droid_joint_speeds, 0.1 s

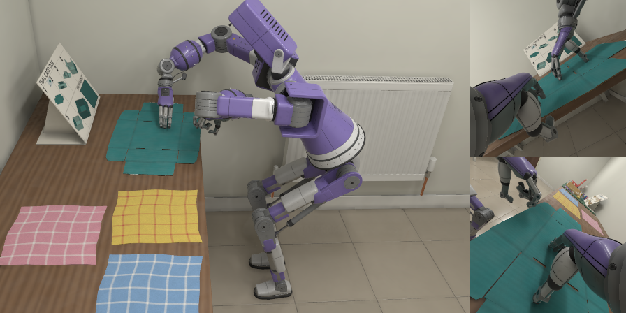R joints -39 132 57 84 143 -54 -79, 551 -181 15, 2 3 -100, 0 100 3, 96, tips 13 -11 123, 21 106 124, 3 106 125, -13 107 122. L joints 129 -1 -114 132 32 -115 133, 407 -66 22, 42 0 -91, -91 0 -42, 27, tips 16 -18 106, 16 -76 107, 6 -44 74, -10 -40 66. Torso joints 267. Base. Camera 501 1731 1051, -11 -84 -54, -99 9 6

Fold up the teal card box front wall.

[0.03, -0.03, -0.01, 0.05, -0.02, 0.02, 0.02, 0.10, 0.023, -0.002, -0.003, 0.000, 0.000, 0.000, 0.000, 0.000, 0.000, 0.000, 0.000, 0.000, 0.00, -0.01, 0.01, 0.02, 0.01, -0.04, 0.01, 0.71, 0.000, 0.000, 0.000, 0.000, 0.000, 0.000, 0.000, 0.000, 0.000, 0.000, 0.000, 0.000, 0.000, 0.012, 0.000, 0.00]
